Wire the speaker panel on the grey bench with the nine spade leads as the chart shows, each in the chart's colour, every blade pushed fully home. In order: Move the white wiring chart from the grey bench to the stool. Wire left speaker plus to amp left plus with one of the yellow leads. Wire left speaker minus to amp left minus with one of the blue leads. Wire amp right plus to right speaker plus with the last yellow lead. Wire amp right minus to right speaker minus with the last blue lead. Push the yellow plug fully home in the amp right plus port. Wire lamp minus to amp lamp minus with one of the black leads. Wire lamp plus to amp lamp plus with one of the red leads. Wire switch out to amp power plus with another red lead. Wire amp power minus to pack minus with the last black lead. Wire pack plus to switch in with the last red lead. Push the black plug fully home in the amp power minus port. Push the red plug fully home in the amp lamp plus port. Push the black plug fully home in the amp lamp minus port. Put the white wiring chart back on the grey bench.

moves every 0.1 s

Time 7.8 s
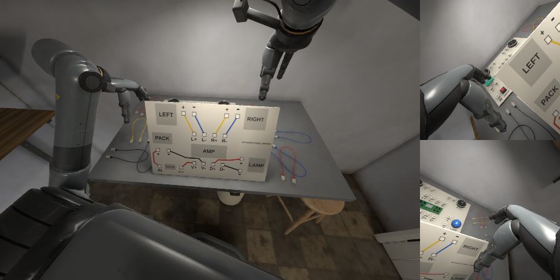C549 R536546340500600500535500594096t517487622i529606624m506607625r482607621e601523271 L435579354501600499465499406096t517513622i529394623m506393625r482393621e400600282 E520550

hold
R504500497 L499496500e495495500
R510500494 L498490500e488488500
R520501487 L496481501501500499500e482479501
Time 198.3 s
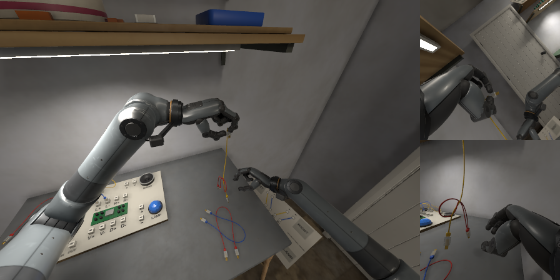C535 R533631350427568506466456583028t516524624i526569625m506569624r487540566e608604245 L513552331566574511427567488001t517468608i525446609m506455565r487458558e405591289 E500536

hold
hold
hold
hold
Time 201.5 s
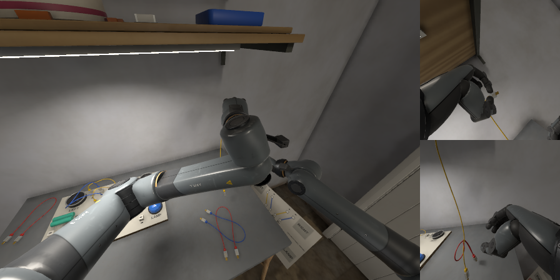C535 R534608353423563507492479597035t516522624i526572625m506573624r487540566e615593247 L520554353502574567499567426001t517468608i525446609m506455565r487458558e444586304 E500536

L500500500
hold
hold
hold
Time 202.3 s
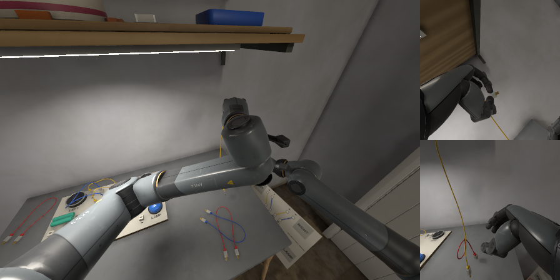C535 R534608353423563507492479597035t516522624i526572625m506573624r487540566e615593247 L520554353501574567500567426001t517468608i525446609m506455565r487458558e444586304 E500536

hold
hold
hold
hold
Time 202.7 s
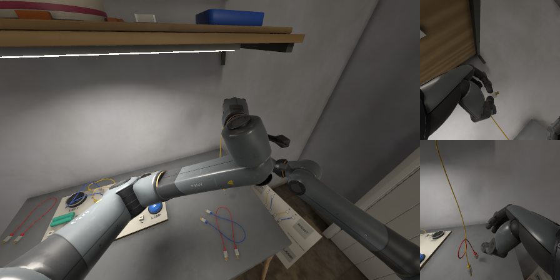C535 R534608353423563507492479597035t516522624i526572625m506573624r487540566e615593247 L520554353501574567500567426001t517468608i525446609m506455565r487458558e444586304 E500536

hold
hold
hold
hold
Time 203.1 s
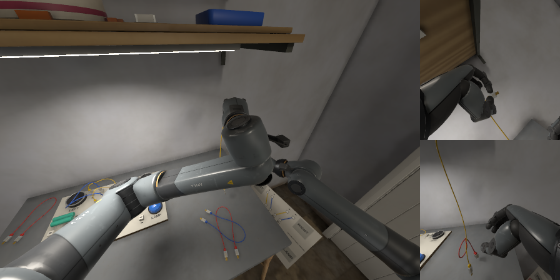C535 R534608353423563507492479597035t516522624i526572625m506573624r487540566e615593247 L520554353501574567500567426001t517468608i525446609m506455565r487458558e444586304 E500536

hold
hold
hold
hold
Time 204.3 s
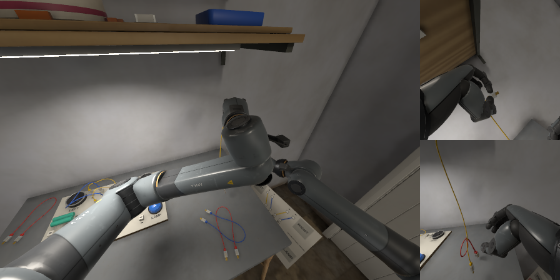C535 R534608353423563507492479597035t516522624i526572625m506573624r487540566e615593247 L520554353501574567500567426001t517468608i525446609m506455565r487458558e444586304 E500536

hold
hold
hold
R499500498502499499500t500503500i500497500m500497500
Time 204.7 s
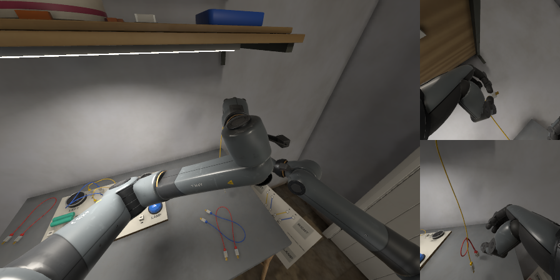C535 R534608353423563507492479597035t516522624i526572625m506573624r487540566e615593247 L520554353501574567500567426001t517468608i525446609m506455565r487458558e444586304 E500536

R499500497504497497500t501507499m500498500
R498500495507494495500t500502500i500498500
R497499493510491493500t500504499i500498500m500499500
R497500492513489491500t500498500i500499500
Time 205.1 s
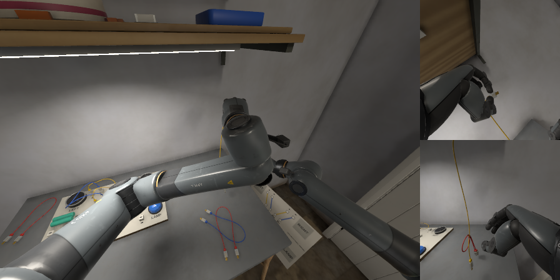C535 R533608352426566507484472595028t517526623i526570625m506571624r487540566e617591247 L520554353501574567500567426001t517468608i525446609m506455565r487458558e444586304 E500536

R497500491515488489500
R496500490516487489500i500501500
R496500489516486489500
R496500489516486489500
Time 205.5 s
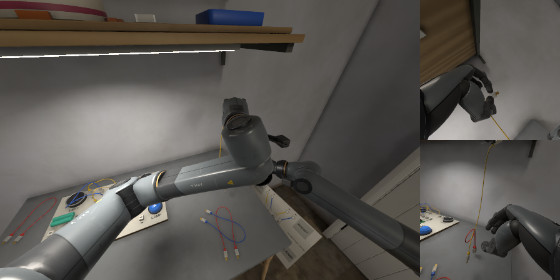C535 R532608347437577511459455579029t517524623i526569625m506570624r487540566e620585247 L520554353501574567500567426001t517468608i525446609m506455565r487458558e444586304 E500536

R496500489515487489500
R496501489515487488500
R496501489516487488500
R495500490516487489500
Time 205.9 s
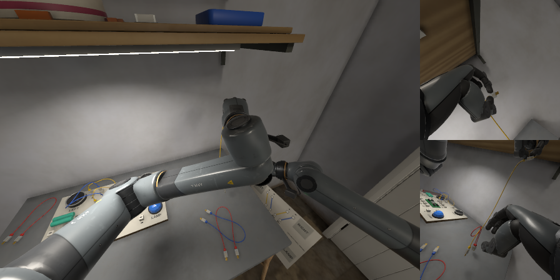C535 R530609343448584519437448557029t517524623i526570625m506570624r487540566e620584247 L520554353501574567500567426001t517468608i525446609m506455565r487458558e444586304 E500536

R494501491515487489500
R492500493516487489500
R490500493516487489500
R489500495515487489500
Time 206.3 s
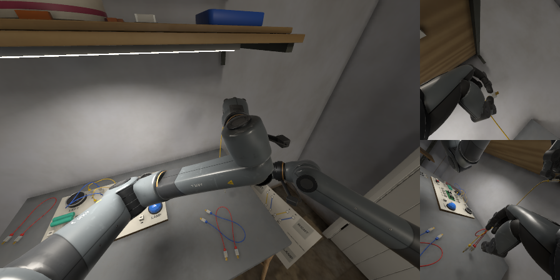C535 R527609340458586530419450531029t517524623i526570625m506570624r487540566e620584248 L520554353501574567500567426001t517468608i525446609m506455565r487458558e444586304 E500536

R488500496515487488500
R487500496516487488500
R487500496516487489500
R488500496515487489500
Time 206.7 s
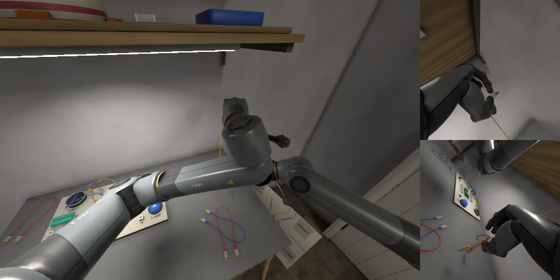C535 R523609339465584541409459507029t517524623i526570625m506570624r487540566e619584253 L520554353501574567500567426001t517468608i525446609m506455565r487458558e444586304 E500536

R488500496515487489500
R489500497514488490500
R491500497512490492500
R494500498508493494500
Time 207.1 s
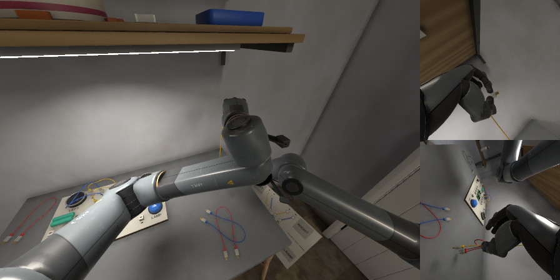C535 R518609338470579554405477480029t517524623i526570625m506570624r487540566e618583257 L520554353501574567500567426001t517468608i525446609m506455565r487458558e444586304 E500536

R496500498505496496500
R498500499503498498500
hold
hold
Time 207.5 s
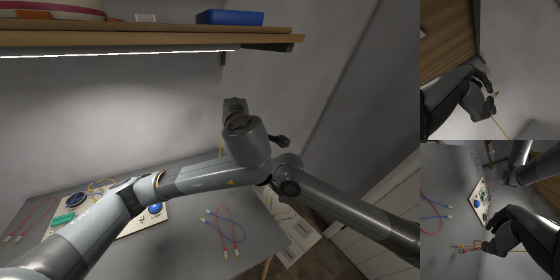C535 R517609337471577557405482475029t517524623i526570625m506570624r487540566e618583258 L520554353501574567500567426001t517468608i525446609m506455565r487458558e444586304 E500536

R499501501
R499502503
R498505505
R497507506
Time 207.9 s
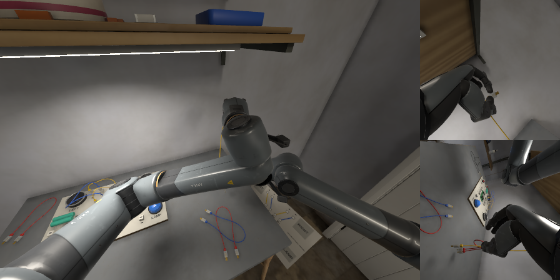C535 R517610338471577557405482475029t517524623i526570625m506570624r487540566e617584259 L520554353501574567500567426001t517468608i525446609m506455565r487458558e444586304 E500536

R497508508
R497508508 Lt502495498i500504498r500499500
R497509508
R497508507
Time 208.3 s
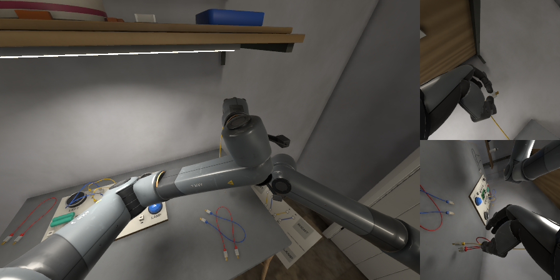C535 R515614341471577556405482475029t517524623i526570625m506570624r487540566e615587261 L520554353501574567500567426001t518468608i525446609m506455565r487458558e444586304 E500536

R497505505
R498503503
hold
hold
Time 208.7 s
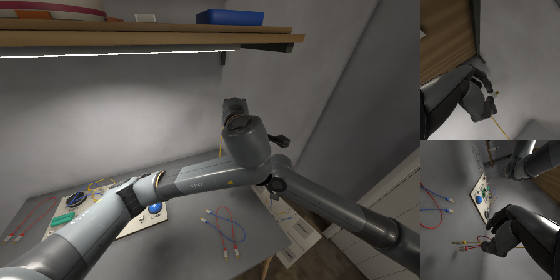C535 R514616344471577556405482475029t517524623i526570625m506570624r487540566e614588263 L520554353501574567500567426001t518468608i525445609m506455565r487458558e444586304 E500536

R500500500
R500500500499500500500
hold
hold
R500501501t500502500i500497500m500498500
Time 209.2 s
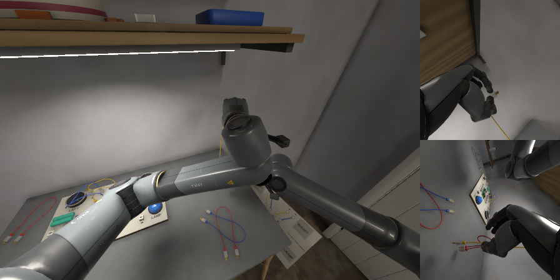C535 R514616344471578556405482475029t517524623i526570625m506570624r487540566e614588263 L520554353501574567500567426001t518468608i525445609m506455565r487458558e444586304 E500536

Rt500504500i500495500m500496500
R500501500m500496500
Rt500504500i500495500m500496500
R500500500t500503500i500495500m500496500
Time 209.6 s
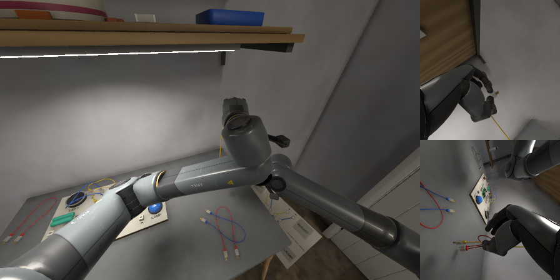C535 R514616344471578556405482475020t517528623i525564625m506566624r487540566e613588263 L520554353501574567500567426001t518468608i525445609m506455565r487458558e444586304 E500536

Rt500503500i500495500m500496500
Rt500503500i499495500m500496500
Rt500503500i499495500m500496500
Rt500503500i499494500m500496500
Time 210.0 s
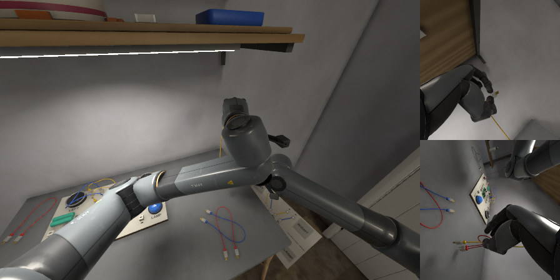C535 R515616344471578556405482475012t517531623i525559625m506561624r487540566e613588263 L520554353501574567500567426001t518468608i525445609m506455565r487458558e444586304 E500536

Rt500504500i499494499m500496500
Ri500495499m500496500
Rt500504500i500496500m500496500
Rt500504500i500496500m500495500
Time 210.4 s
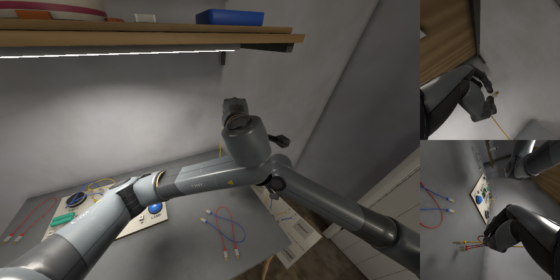C535 R515616344471578556405482475002t517536623i524552625m506556624r487540566e613588263 L520554353501574567500567426001t518468608i525445609m506455565r487458558e444586304 E500536

Rt500504500i500496499m500495500
Rt500504500m500495500
Rt500505500m500495500
Rt500505500i500498500m500496500
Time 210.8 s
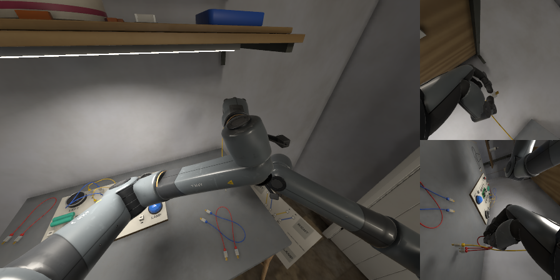C535 R515616344471578556405482475000t517538624i524550624m506550625r487540566e613588263 L520554353501574567500567426001t518468608i525445609m506455565r487458558e444586304 E500536

Rt500506500
Rt500507499i500498499
Rt501508497i500497499m500496498
Rt502513496i499494498m500494497r500500497
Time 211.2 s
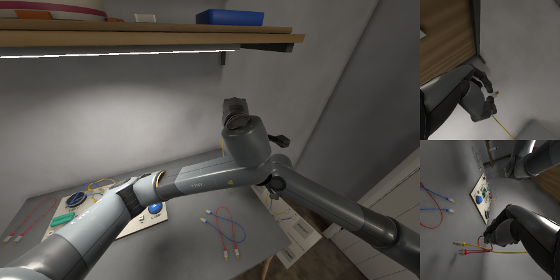C535 R515616344471578556405482475000t516540625i524550625m506549625r487540566e613588263 L520554353501574567500567426001t518468608i525445609m506455565r487458558e444586304 E500536

hold
Rr500500497
Rr500500497
Rr500500497
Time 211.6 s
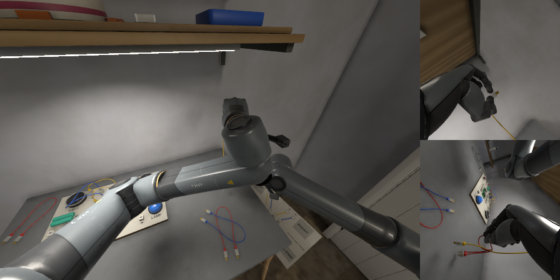C535 R515616344471578556405482475000t515540625i524549625m506548625r487540563e613588263 L520554353501574567500567426001t518468608i525445609m506455565r487458558e444586304 E500536

Rr500500497
Rr500500497
hold
Rr500501498
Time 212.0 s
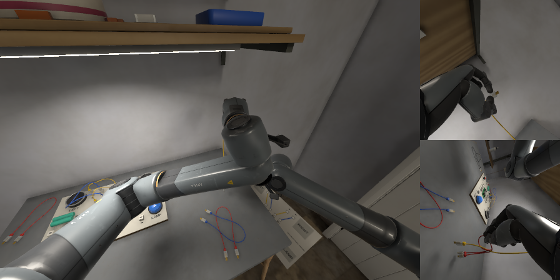C535 R515616344471578556405482475000t515540625i524549625m506548625r487540559e613588263 L520554353501574567500567426001t518468608i525445609m506455565r487458558e444586304 E500536

Rr500501498
hold
Rr500501499
hold
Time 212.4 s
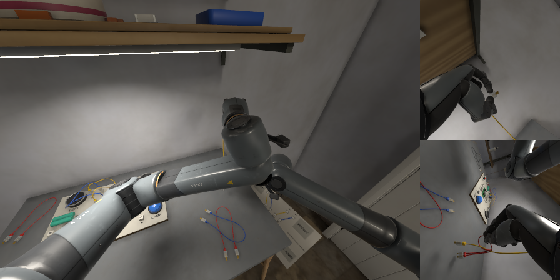C535 R515616344471578556405482475000t515540625i524549625m506548625r487541557e613588263 L520554353501574567500567426001t518468608i525445609m506455565r487458558e444586304 E500536

Rr500501499
hold
hold
hold
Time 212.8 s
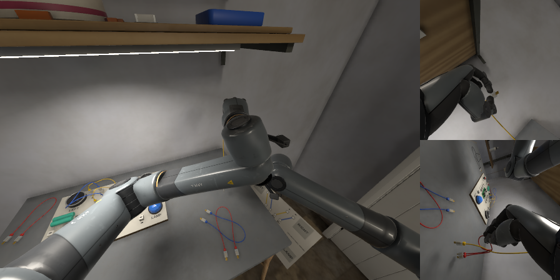C535 R515616344471578556405482475000t515540625i524549625m506548625r486543556e613588263 L520554353501574567500567426001t518468608i525445609m506455565r487458558e444586304 E500536

hold
Rt502511496i500495498m500496497r500500501
Rt502503498i500502500m500504499r500499503
Rt501491499i501513501m500515500r500500506
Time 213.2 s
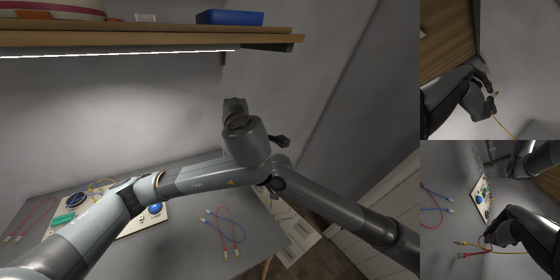C535 R515616344471578556405482475000t515540624i524549624m506548624r487542557e613588263 L520554353501574567500567426001t518468608i525445609m506455565r487458558e444586304 E500536

Rt501485499i502519500m500519500r500498509
Rt501486500m500516501
Ri501510499m500508500
hold
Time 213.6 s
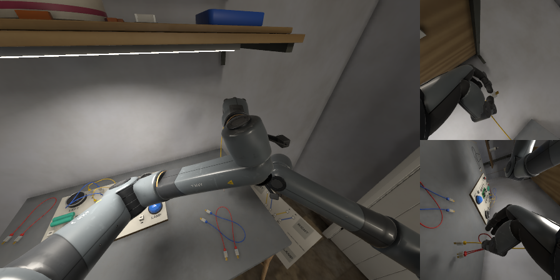C535 R515616344471578556405482475024t517527624i525566624m506567625r487540566e613588263 L520554353501574567500567426001t518468608i525445609m506455565r487458558e444586304 E500536

Rr500500501
hold
hold
hold
